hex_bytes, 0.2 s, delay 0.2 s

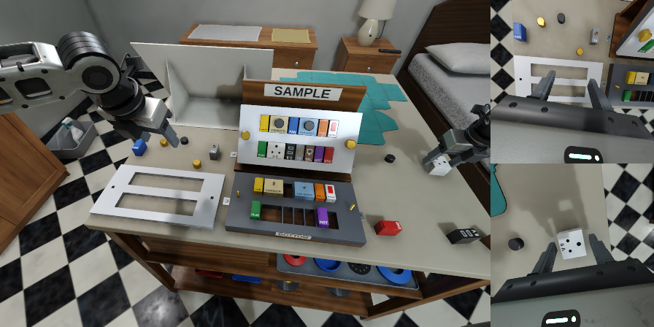R 570 471 427, 4 97 24, 99 0 -14, 62. L -191 328 366, 9 94 33, 97 0 -26, 62. Base. Head -8 48. Camera 507, 0 75 66, 100 0 0

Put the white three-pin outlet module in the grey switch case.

8008008008088017E5CD48008008008008008006EE800800800800800
